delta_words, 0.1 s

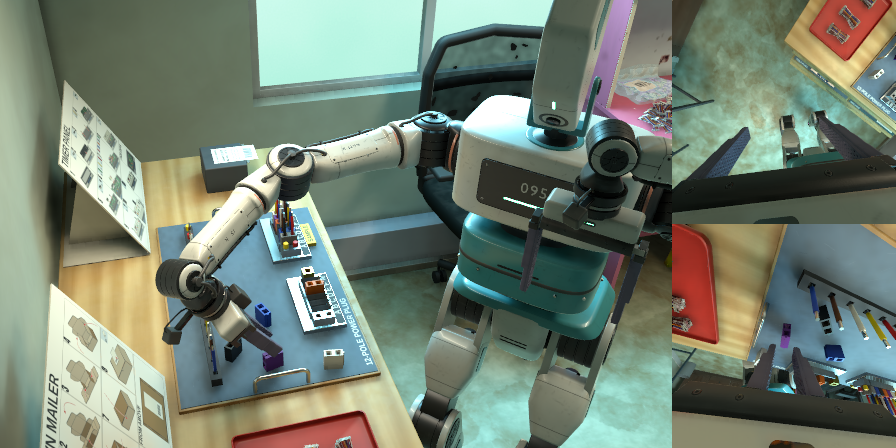R -105 957 963, 50 82 29, -50 0 86, 31. L 371 721 830, 0 100 0, -86 0 51, 128. Base. Camera 1035, 1 58 81, 100 -2 0

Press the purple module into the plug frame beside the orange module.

R down 2 tipaway 0 L right 0 tipaway 0 B500500500
